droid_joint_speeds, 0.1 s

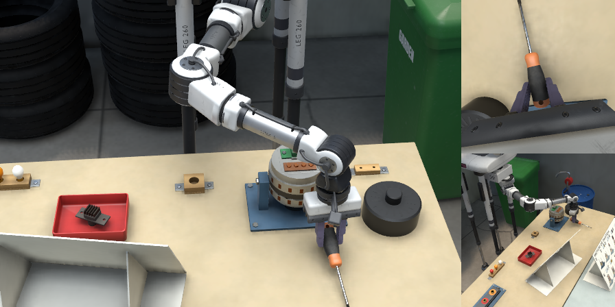R joints 30 93 -95 85 90 -82 -130, 825 129 46, 9 2 -100, 10 -100 -1, 32. Torso joints 655. Base. Camera 1876 -158 1261, -74 5 -67, 8 100 0

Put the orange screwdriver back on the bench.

[-0.13, -0.13, -0.04, -0.26, 0.14, -0.18, -0.08, 0.75, 0.000, 0.000, 0.000, 0.00]
